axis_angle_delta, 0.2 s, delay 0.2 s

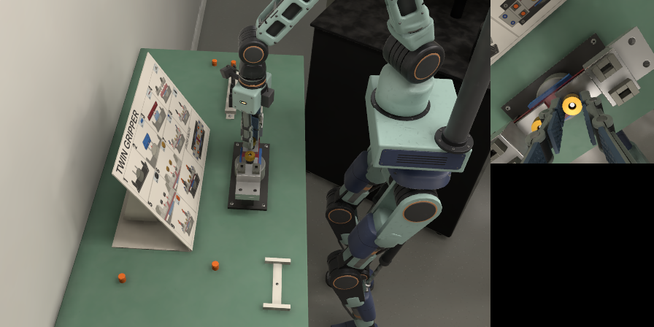R 405 92 118, -1 0 -100, -37 -93 1, 24. Base. Camera 360 1154 1144, 4 -69 -73, -100 -7 1

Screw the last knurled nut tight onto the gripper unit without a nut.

position: -0.1 0.1 0.1; rotation: -0.01 -0.01 -1.00 49.4; gripper: 1.4
base: 0.0 0.0 0.0
